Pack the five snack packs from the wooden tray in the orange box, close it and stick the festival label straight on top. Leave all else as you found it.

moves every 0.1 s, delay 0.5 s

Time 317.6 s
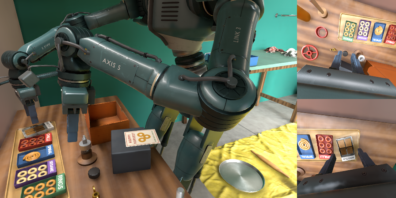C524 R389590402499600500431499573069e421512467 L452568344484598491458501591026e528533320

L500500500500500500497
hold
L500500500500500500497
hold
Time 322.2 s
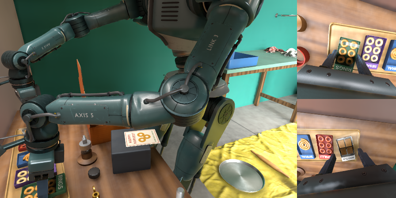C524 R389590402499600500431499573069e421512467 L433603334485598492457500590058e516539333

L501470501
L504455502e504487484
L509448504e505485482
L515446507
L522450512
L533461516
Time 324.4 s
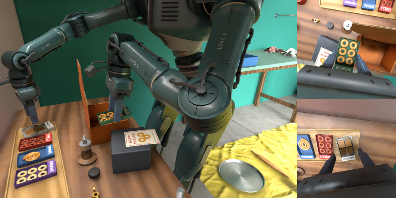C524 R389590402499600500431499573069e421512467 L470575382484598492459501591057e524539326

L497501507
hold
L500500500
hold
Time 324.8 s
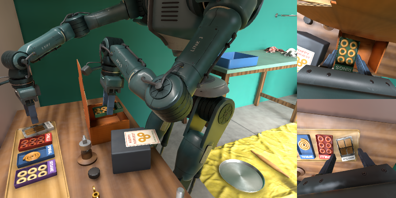C524 R389590402499600500431499573069e421512467 L461579400485599492459501591057e509542342

hold
R501511501500501500500 L498511499
R503521502500502500500 L497523499
R503525502500502500500 L496535498
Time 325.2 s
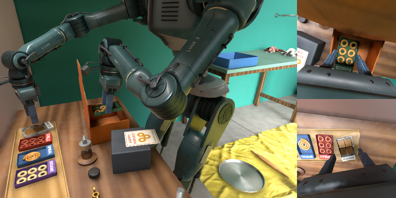C524 R389590402499600500431499573069e421512467 L459580403485599493459500591057e507543346

R501521501 L496538498
R501518501 L498535499
R500515500 L499527500
R500509500 L500521500e503502501
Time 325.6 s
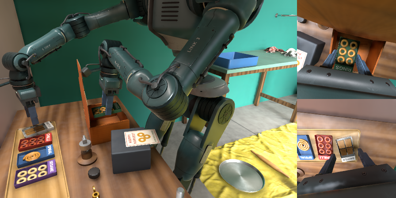C524 R389593403499600500432499573069e421513467 L459583403485599493459500591057e508543346

L500515500
R500501500 L499508500
hold
hold
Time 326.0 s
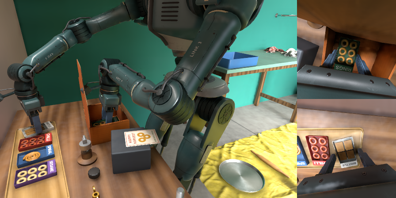C524 R390601403499600500433499574069e423517465 L458598402485599493459500591057e511547347

R500501500500500500497 L500500500500501500506
hold
R500501499500500499497 L500500500500500500500
hold
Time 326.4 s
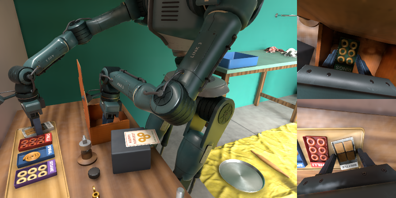C524 R390603403499600500433499574069e424518464 L457603402485599493459500591057e513548348

R500501500499500500497
hold
R500501500500500500497
hold
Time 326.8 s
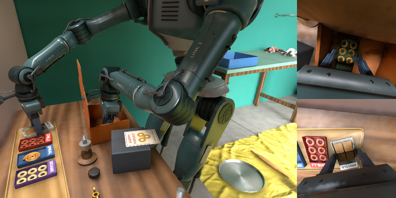C524 R390603403499600501433499574063e424518464 L457603402484599493460500591063e512548348

R501501500500500499497
hold
hold
hold
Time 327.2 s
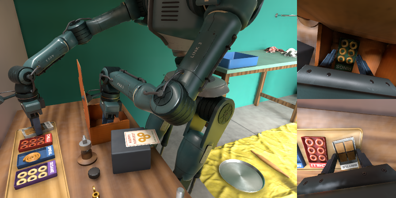C524 R390603403499600500433499574058e424518464 L457603402484599493459500591063e513548348

R501487500 L500487501500500500503
R501473502 L499472501500500500505
R501460512499501500500 L499458502
R504458525500502500500 L500451500
R505463538500504500500 L504454489500499500500e493487487
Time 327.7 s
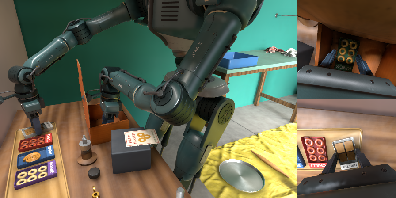C524 R390603403499600501433499574057e424518463 L457603402484599493459500591063e513548348

R506471546500504500500 L510462474
R507476550500504499500 L515475460
R508477551500504499500 L518484453500499500500
R509477551500505500500 L519490449500498500500
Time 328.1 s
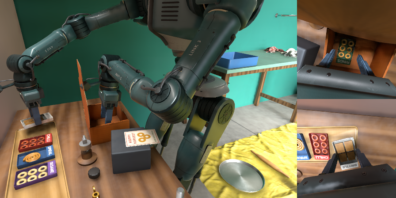C524 R391591406499600500434499575057e421513469 L457591403484599493459500591068e510546347

R511478550501505500500 L519490450500498499500
R518481548501505499500 L518490450500498499500
R527485545500505499500 L515490449
R537490539500504500500 L505491448499498500500e530478473
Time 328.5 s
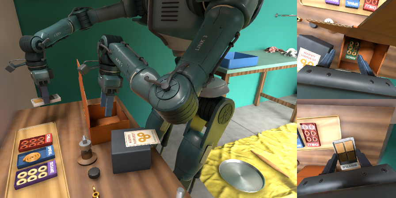C524 R393579425499600500438500578057e419505491 L462576391484598493459500591068e512541338

R543494532500504500500 L492492450499498500500
R548499522501505499500 L475494456500498500500
R551502512501505499500 L462497465500498499500
R551506496500504499500 L453500473
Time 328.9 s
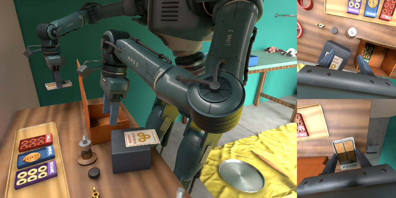C524 R399570446499600500444499583057e425499512 L470572370484599493456499590068e527536323

R547509481500504499500 L449504481499499500500
R539512466500504499500e477513468 L447510488499499501500
R531513457500503500500e471516454 L448516496
R526513452500503500500 L451522503
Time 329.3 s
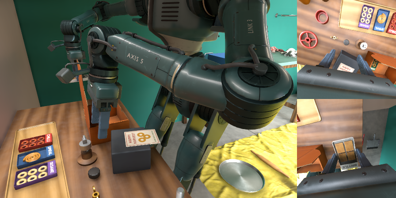C524 R418568458499600500450499586057e435496528 L464568350484598492454500589068e536528314

R525513452 L453526510499499501500
R525512452500502500500 L455530514
R523512455500503500500 L460530514
R518509464 L473527510
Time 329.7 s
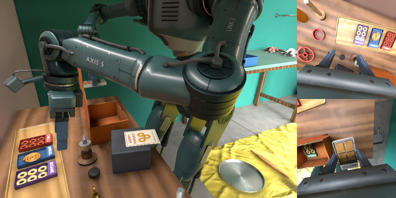C524 R436572448499600500454500589057e432500524 L443571343485599492452500588068e522527319

R513506475 L486522506
R507503487 L495515503
R503502494 L499508502
hold
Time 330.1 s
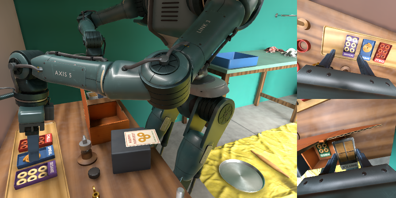C524 R447578428499600501457499590057e422509500 L424582346485599492451500587068e506528330

hold
hold
R499510499 L502510500
R497522498500501500500 L504520500
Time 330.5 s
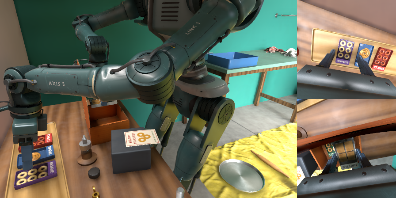C524 R452580419499600501459499591057e421514486 L418590348485598492451500587068e500530338

R496534498 L504524500e502505503
R496540498 L503521500
R497536499 L501518499
R499527500 L501515500
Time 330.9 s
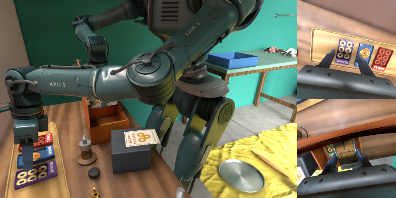C524 R452580419499600500459499591057e421514486 L419591348485598491452500587068e500530339

R500520500 L500509500
R500516500
R500509500
hold
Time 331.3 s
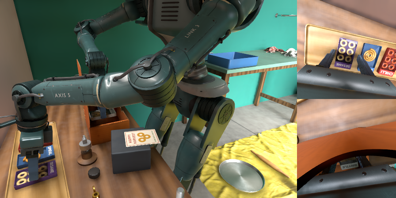C524 R450595418499600501460499591057e423520485 L420600348485598491451500587068e501532340

R500500500
R500499500500500500506 L500500500500500500497
hold
L500500500500500500497
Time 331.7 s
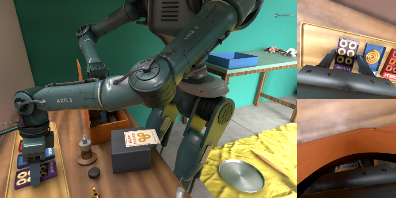C524 R450603418499600500460499591057e425524484 L420604348485598491452500587068e501533341

hold
L500500500500500500497
hold
L500500500500500500497
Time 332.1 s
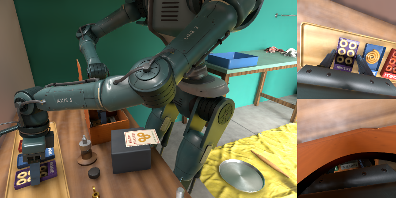C524 R450603418499600500460499591063e425524484 L420604348485598491451500587065e501533341

hold
L500500500500500500497
hold
hold
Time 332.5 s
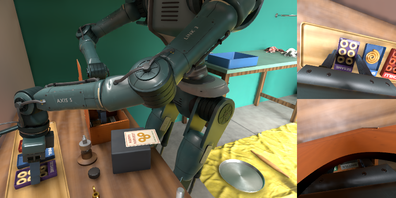C524 R450603418499600500460499591063e425524484 L420604348485598491452500587059e501533341

R501486499500500500503 L501487500
R502470498500500500505 L502472499
R503455498 L507459496500501500500
R502449501 L515455493
R495453515 L525455488
R486464531 L532460485501501499500
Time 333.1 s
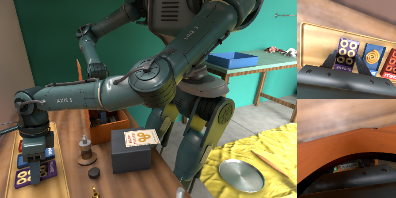C524 R450603418499600500460499591064e425524484 L420603348485598491452500587057e501533341

R479476544500499500500 L539465487e531490469
R475484549 L543469492e534491471
R474488551 L548477501500501500500
R474488550 L551485509
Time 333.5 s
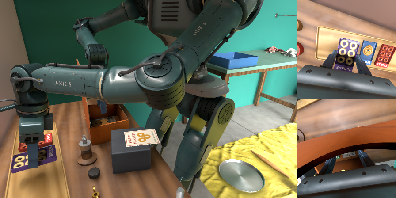C524 R451584418499600500459500591068e422517485 L424586346484598491452500588057e504530334

R471488548 L552493516500501499500
R467489543500499499500 L551498521501502499500
R458491531 L549502526
R450493516501499500500 L545503530501501499500
